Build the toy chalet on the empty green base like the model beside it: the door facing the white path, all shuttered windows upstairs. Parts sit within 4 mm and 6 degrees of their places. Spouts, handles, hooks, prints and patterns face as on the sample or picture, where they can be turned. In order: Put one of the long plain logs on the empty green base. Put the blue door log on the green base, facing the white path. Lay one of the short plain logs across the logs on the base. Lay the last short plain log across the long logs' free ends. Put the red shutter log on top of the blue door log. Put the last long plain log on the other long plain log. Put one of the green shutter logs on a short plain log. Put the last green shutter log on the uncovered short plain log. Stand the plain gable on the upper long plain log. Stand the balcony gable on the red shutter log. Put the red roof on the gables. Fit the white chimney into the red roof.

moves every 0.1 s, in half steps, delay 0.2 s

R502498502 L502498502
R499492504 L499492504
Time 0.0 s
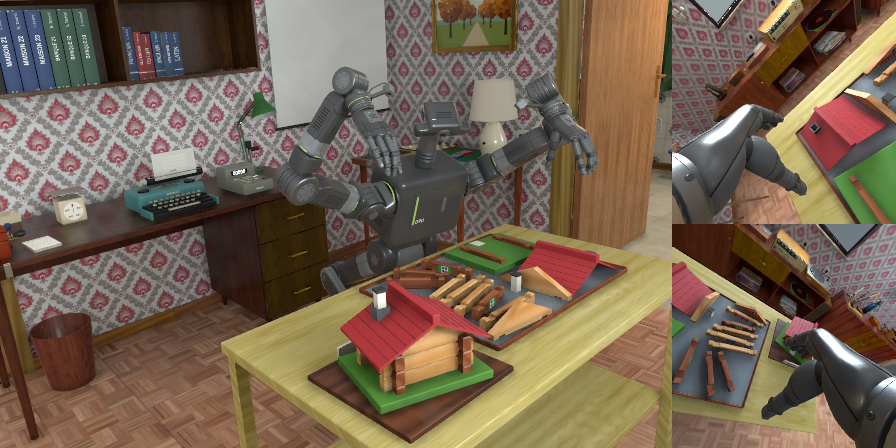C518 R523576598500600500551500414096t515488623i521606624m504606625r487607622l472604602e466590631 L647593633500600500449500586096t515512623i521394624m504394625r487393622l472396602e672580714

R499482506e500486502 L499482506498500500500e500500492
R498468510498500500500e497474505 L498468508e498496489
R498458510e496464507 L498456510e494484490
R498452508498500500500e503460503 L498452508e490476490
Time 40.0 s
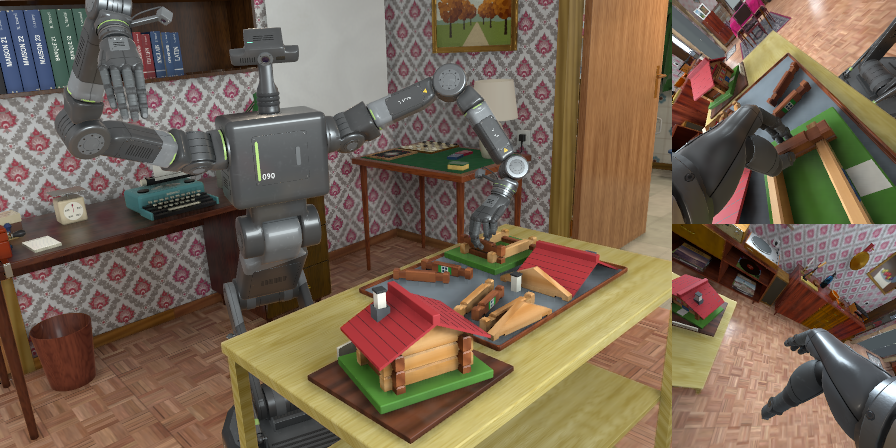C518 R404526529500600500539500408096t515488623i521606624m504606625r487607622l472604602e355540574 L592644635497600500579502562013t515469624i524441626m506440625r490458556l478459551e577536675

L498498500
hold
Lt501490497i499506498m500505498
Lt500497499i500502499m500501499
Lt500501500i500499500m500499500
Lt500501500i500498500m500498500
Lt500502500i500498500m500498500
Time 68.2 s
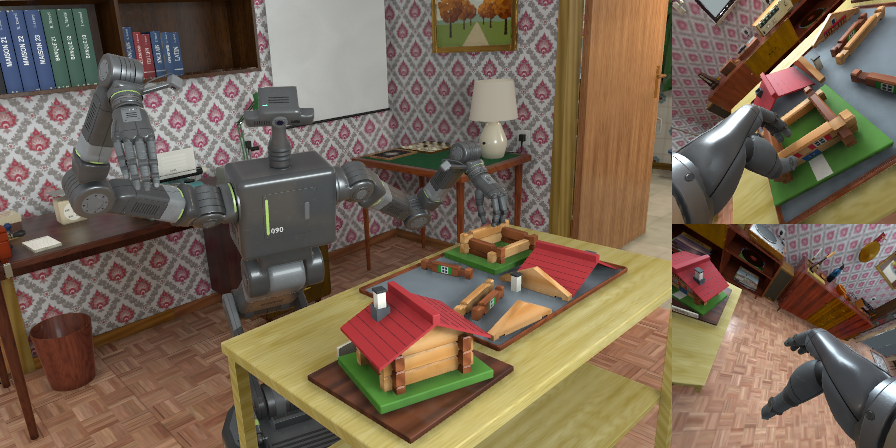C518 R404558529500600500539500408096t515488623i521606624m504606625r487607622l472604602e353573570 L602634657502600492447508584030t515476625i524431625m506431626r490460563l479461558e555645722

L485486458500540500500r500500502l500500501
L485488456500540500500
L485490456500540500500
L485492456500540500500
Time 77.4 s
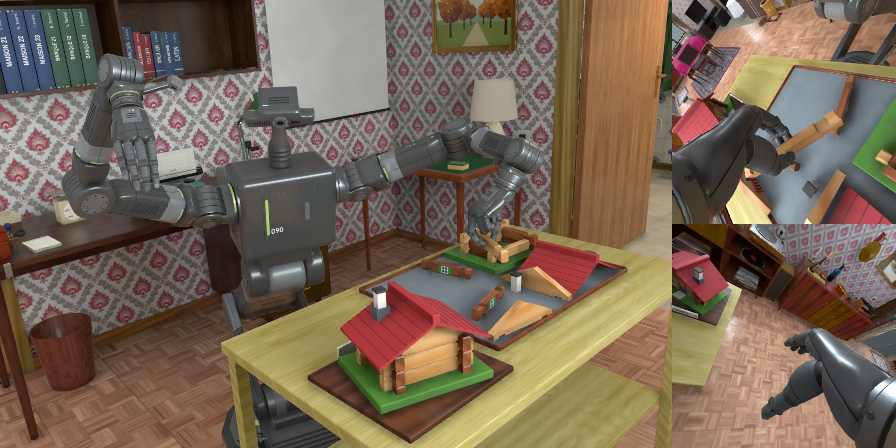C518 R404559529500600501539501408096t515488623i521606624m504606625r487607622l472604602e353573570 L585625591509600503597490522013t515468624i523440625m506440625r490458556l478458551e582574664

L520498531500460500500
L518498531500462500500
L518498531500462500500
L518498531500462498500
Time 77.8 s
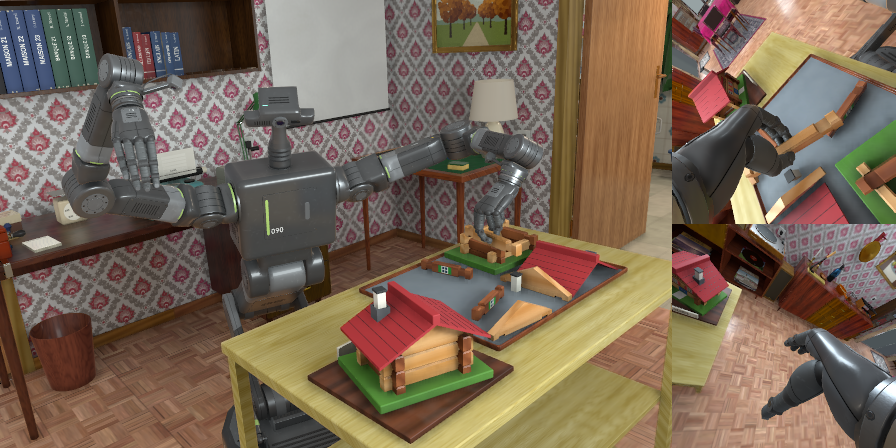C518 R404559529500600501539501408096t515488623i521606624m504606625r487607622l472604602e353573570 L589625597508600505587490549013t515468624i523440625m506440625r490458556l478458551e584578676

L520496531500460498500
L519496533500460500500
L519498533500462500500t500486495r500499500
L520498531500462500500
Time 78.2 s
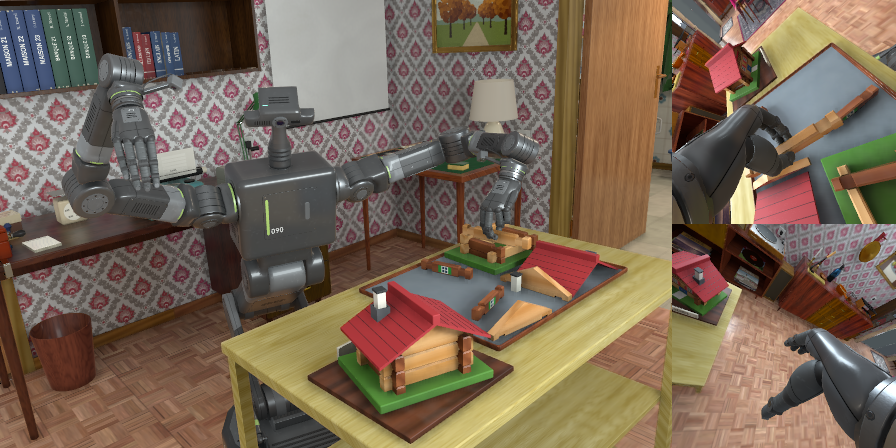C518 R404559529500600501539501408096t515488623i521606624m504606625r487607622l472604602e353573570 L592625603507599507572490568013t515468624i523440625m506440625r490458556l478458551e584583687

L520496531500460500500
L518496531500460500500
L517498533500460500500
L520498531500462500500
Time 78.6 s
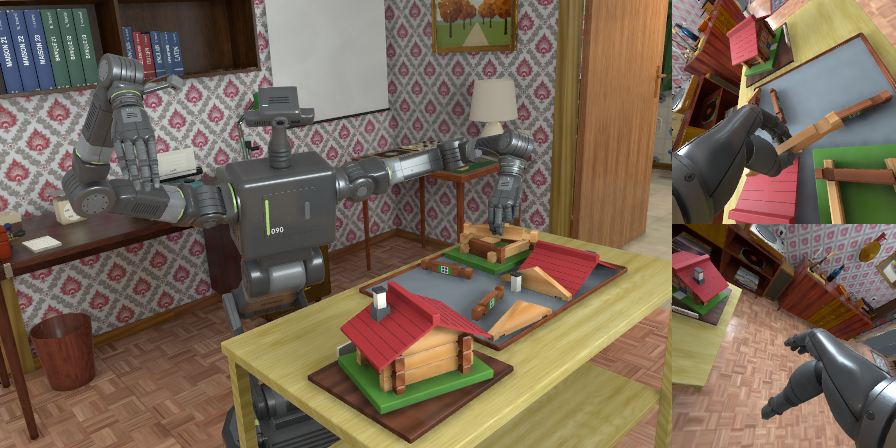C518 R404559529500600501539501408096t515488623i521606624m504606625r487607622l472604602e353573570 L597625610504600509547490588013t514468624i523440625m506440625r490457556l478458551e583593695

L520498531500462500500
L520498531502462498500
L518496531502460498500
L518496531500460500500
